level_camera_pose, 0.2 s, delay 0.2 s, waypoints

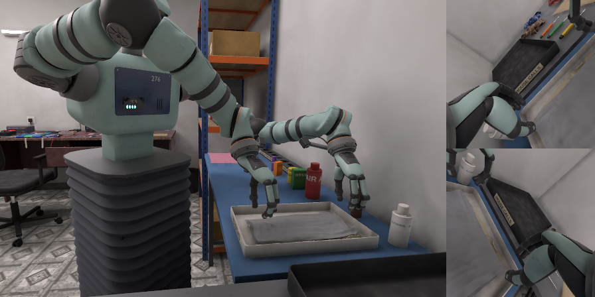R 85 219 464, 0 100 0, 46 0 -89, 34, tips 13 16 104, 18 63 105, 4 63 105. L 290 219 505, 1 100 0, -14 0 99, 33, tips 12 -17 104, 18 -62 105, 3 -63 105. Base. Camera 308, 0 19 98, 100 -1 0
R521555366500600500546500411034t500500500i500500500m500500500 L572555376501600500486500599033t500500500i500500500m500500500 B500500500

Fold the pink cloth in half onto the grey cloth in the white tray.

R519550369500600500546500411041t500497500i500504500m500504500 L568550382504600501478500597041t500503500i500497500m500496500
